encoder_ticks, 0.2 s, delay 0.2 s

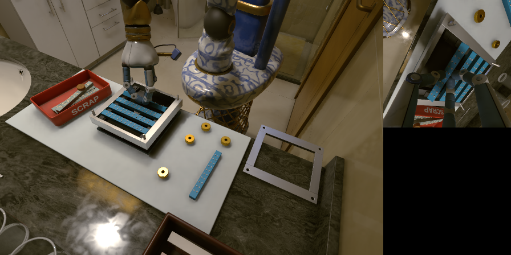R joints -2 3 -5 124 23 41 -35, 461 42 77, 27 24 -93, 92 24 32, 10, tips 0 -12 143, 12 12 145, -3 10 146. Torso joints 400. Camera 722 414 481, -51 -39 -77, -65 76 4
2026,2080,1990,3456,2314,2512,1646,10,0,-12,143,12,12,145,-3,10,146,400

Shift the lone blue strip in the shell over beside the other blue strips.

2025,2073,1990,3450,2303,2528,1658,0,0,-15,145,11,6,144,-2,1,143,399
